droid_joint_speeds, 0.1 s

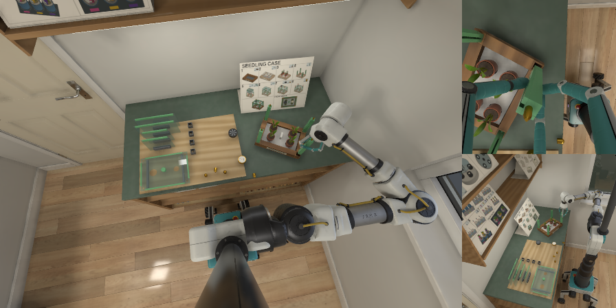R joints 103 97 -91 137 94 -97 -109, 355 -453 175, 3 -2 -100, -85 52 -4, 10, tips 0 -23 198, 4 4 196, -5 5 196. Torso joints 371. Base. Camera 52 -21 1030, 36 -5 -93, -17 -99 -1

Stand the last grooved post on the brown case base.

[-0.06, 0.01, -0.02, 0.01, -0.05, 0.06, 0.00, 1.00, 0.000, 0.000, 0.000, 0.000, 0.000, 0.000, 0.000, 0.000, 0.000, 0.000, 0.000, 0.000, 0.00]
